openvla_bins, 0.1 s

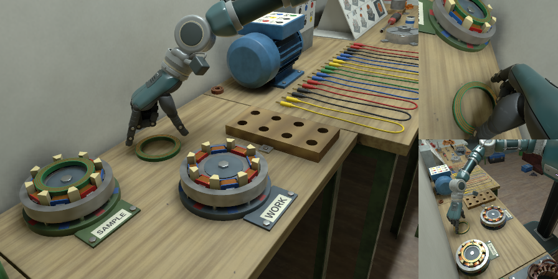R -111 -7 776, 6 86 51, -97 18 -19, 72, tips 15 -12 123, 15 105 124, 7 43 74, -10 40 66, -22 39 60. Base. Camera 418, -6 -86 -51

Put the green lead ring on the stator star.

128 129 129 128 128 128 190 128 128 128 128 128 128 128 128 128 128 128 128 128 128 128 128 128 128
